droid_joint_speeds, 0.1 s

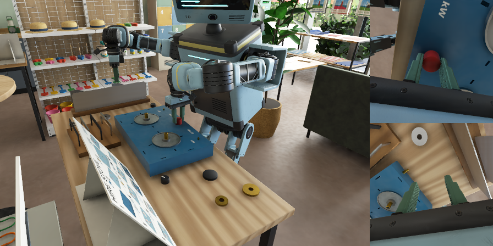R joints 116 84 -82 125 100 -102 76, 345 -402 215, 1 0 -100, -56 -83 -1, 50. L joints 114 8 -103 123 89 -76 -165, 277 -14 84, 0 0 -100, 99 -15 0, 31. Torso joints 475. Base. Camera 1009 751 614, -63 -62 -46, -70 71 0

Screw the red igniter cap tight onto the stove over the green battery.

[0.00, -0.01, 0.00, -0.01, 0.00, 0.00, 0.00, 0.55, 0.00, 0.00, 0.00, -0.01, 0.00, 0.00, -0.01, 0.59, 0.000, 0.000, 0.000, 0.00]
